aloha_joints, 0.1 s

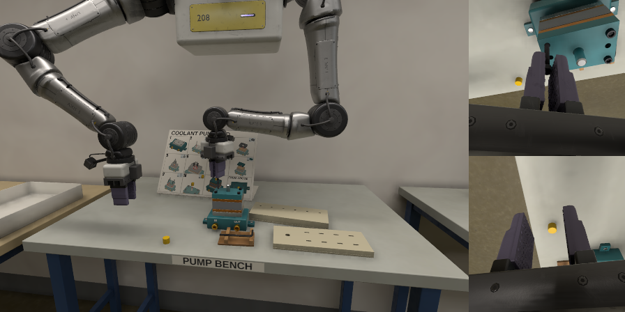R joints 46 53 -118 113 27 -53 -4, 219 -272 990, 0 0 -100, -100 -8 0, 34. L joints 2 13 -86 109 3 -97 61, 70 -39 1026, -1 0 -100, 44 90 0, 9. Torso joints 708. Base. Camera 817 111 1240, -97 -13 -21, -13 99 -1
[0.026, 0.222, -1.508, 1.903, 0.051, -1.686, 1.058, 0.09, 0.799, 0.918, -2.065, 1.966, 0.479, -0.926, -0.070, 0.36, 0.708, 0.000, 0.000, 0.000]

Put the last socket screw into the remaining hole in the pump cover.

[0.037, 0.224, -1.519, 1.861, 0.059, -1.643, 1.067, 0.00, 0.799, 0.918, -2.065, 1.966, 0.479, -0.927, -0.070, 0.36, 0.707, 0.000, 0.000, 0.000]
